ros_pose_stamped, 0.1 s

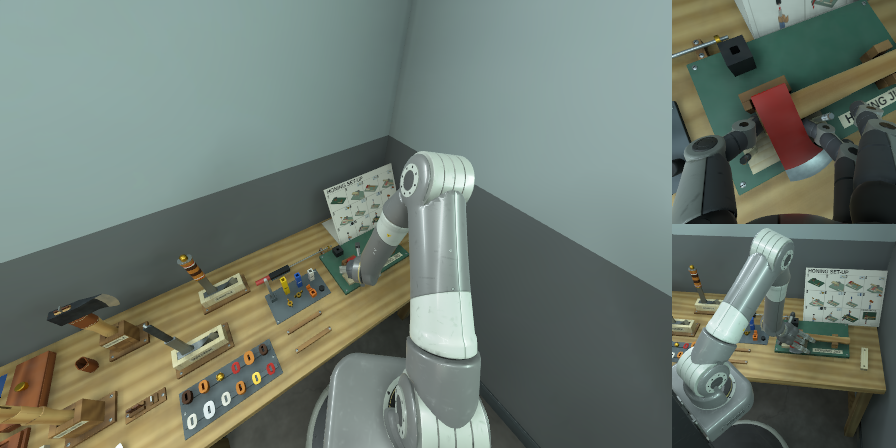R 563 126 56, 55 7 -83, 17 -98 3, 47, tips 0 -38 176, 30 95 176, 0 32 178, -30 95 176. Base. Camera 20 165 917, 68 7 -73, 10 -99 0
pose: {position: {x: 0.5631, y: 0.1263, z: 0.0559}, orientation: {x: -0.954, y: -0.088, z: -0.288, w: 0.009}}
gripper: {position: 0.0470}
thumb: {thumb_x: 0.0000, thumb_y: -0.0380, thumb_z: 0.1759}
index: {index_x: 0.0303, index_y: 0.0947, index_z: 0.1763}
middle: {middle_x: 0.0000, middle_y: 0.0323, middle_z: 0.1780}
ring: {ring_x: -0.0303, ring_y: 0.0947, ring_z: 0.1760}
base: {forward: 0.0000, left: 0.0000, turn_left: 0.000}

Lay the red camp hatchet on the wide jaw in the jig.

pose: {position: {x: 0.5592, y: 0.1250, z: 0.0558}, orientation: {x: -0.955, y: -0.083, z: -0.286, w: 0.009}}
gripper: {position: 0.0325}
thumb: {thumb_x: 0.0000, thumb_y: -0.0230, thumb_z: 0.1728}
index: {index_x: 0.0303, index_y: 0.0944, index_z: 0.1763}
middle: {middle_x: 0.0000, middle_y: 0.0135, middle_z: 0.1729}
ring: {ring_x: -0.0303, ring_y: 0.0949, ring_z: 0.1758}
